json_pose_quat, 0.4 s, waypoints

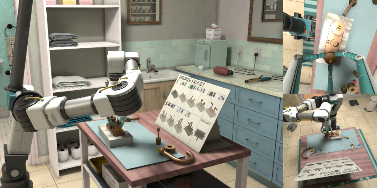R 439 -129 99, 0 0 -100, 94 -35 0, 35, tips 0 -22 198, 22 11 199, -21 14 199. Base. Camera -34 -1403 581, 41 88 -25, 91 -42 -1
{"arm": {"position": [0.439, -0.129, 0.099], "rotation": [0.001, 0.821, 0.571, -0.002], "gripper": 0.035, "thumb": [0.000, -0.022, 0.198], "index": [0.022, 0.011, 0.199], "middle": [-0.021, 0.014, 0.199]}, "base": [0.000, 0.000, 0.000]}

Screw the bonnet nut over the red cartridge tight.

{"arm": {"position": [0.440, -0.128, 0.099], "rotation": [0.000, 0.992, 0.123, 0.000], "gripper": 0.020, "thumb": [0.000, 0.002, 0.189], "index": [-0.014, -0.008, 0.183], "middle": [0.013, -0.007, 0.184]}}
